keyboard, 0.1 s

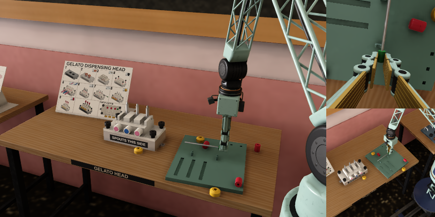R 276 678 1181, 0 100 0, 28 0 96, 14. Base. Camera 765, 1 40 92, 100 -2 0

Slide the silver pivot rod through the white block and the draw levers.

> a16 r9 w15 e1 x5
